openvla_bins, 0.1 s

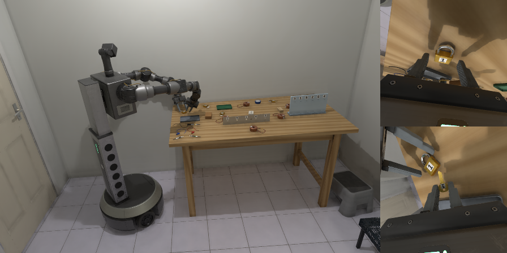R -14 -147 2344, -33 63 70, 92 37 11, 21. L -65 -158 2423, 33 94 -4, 86 -29 41, 62. Base. Camera 989, -8 -89 -46

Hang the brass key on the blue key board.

130 124 125 128 137 151 0 127 115 121 128 128 128 144 128 128 128
